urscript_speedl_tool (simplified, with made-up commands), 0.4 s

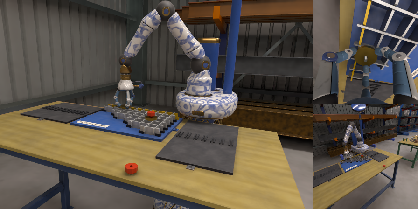R -170 296 1199, 0 100 0, -60 0 -80, 51, tips 0 -33 146, 28 16 146, -29 18 146. Base. Camera 1207, 1 23 97, 100 -3 0

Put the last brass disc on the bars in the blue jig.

speedl(in_tool([0.000, 0.000, 0.001, 0.00, 0.00, 0.00]), a=5)
rq_move(154)
set_thumb([0.000, -0.030, 0.008])
set_index([0.040, 0.018, 0.012])
set_middle([-0.043, 0.022, 0.013])
set_base([0.000, 0.000, 0.000])
